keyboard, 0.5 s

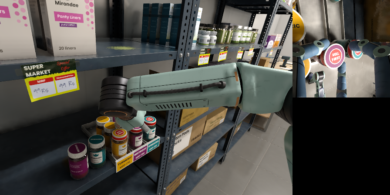R -12 323 510, 16 68 71, 91 -38 16, 46, tips 0 -33 147, 21 13 145, -31 19 147. Base. Camera 1295, 3 40 91, 100 -8 0

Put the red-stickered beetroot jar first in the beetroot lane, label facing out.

> d1 r5 w1 z7 thumb 0 -11 2 index 4 2 0 middle -10 9 2
